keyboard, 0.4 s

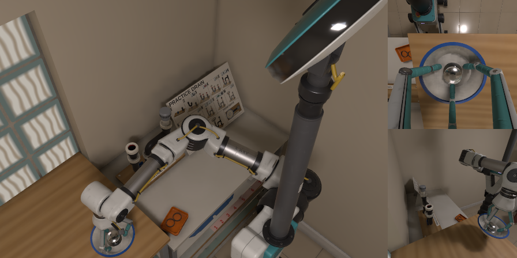R -283 1283 557, 0 100 1, -96 0 -29, 65, tips 0 -39 199, 34 20 200, -33 19 200. Base. Camera 1522, 0 77 64, 100 0 0

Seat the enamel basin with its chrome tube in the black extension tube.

> x8 thumb 0 6 1 index -5 -3 0 middle 5 -3 0
